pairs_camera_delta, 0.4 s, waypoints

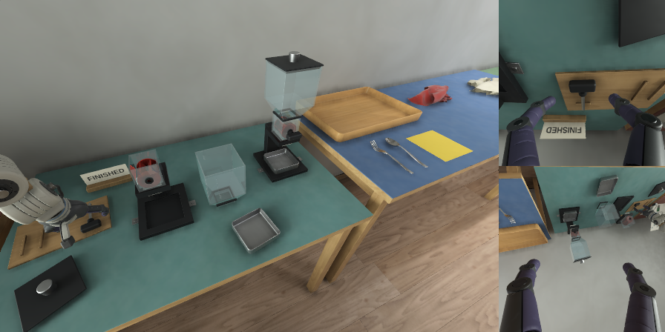R 420 -59 287, -59 -9 80, -80 11 -58, 126, tips 0 -74 146, 0 74 147. L -477 158 620, -25 39 89, -85 35 -39, 83, tips 0 50 146, 0 -50 147. Base. Camera 588, 0 -75 -66

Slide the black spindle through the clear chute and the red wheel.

R: position x=+0 y=+0 z=+0 | L: position x=-7 y=+21 z=+31 rotation rx=-0.1 ry=+0.7 rz=+0.0 grip=-36 thumb thumb_x=+0 thumb_y=-17 thumb_z=+0 index index_x=+0 index_y=+16 index_z=+0 | base forward=+0 left=+0 turn_left=+0.0
